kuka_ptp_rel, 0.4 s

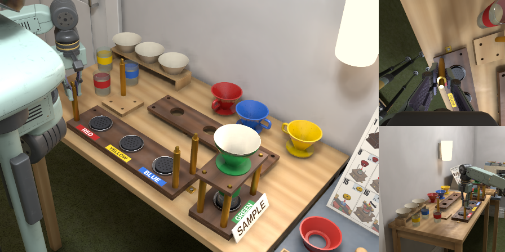R joints -107 102 65 135 64 98 76, 470 181 131, 0 0 -100, 95 -32 0, 16. Torso joints 603. Base. Camera -180 -765 906, 62 48 -62, 65 -76 6

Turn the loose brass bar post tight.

PTP_REL {A1 -0.14, A2 0.26, A3 0.25, A4 0.02, A5 0.07, A6 -0.22, A7 48.07}
GRIP(0.2)
